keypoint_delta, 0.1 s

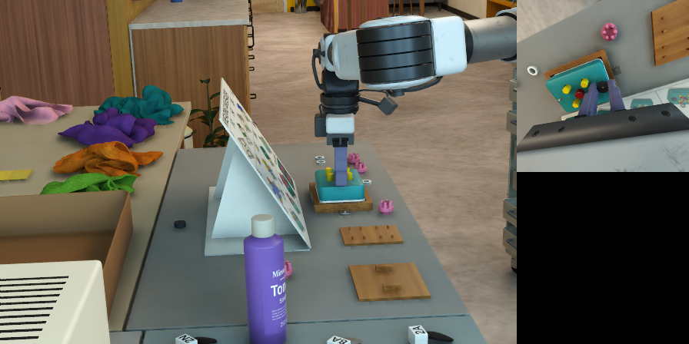R 130 438 1403, 0 100 0, -11 0 -99, 20. Base. Camera 497, -1 29 96, 100 4 0

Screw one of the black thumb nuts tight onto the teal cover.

R500500500506500489494500511 B500500500
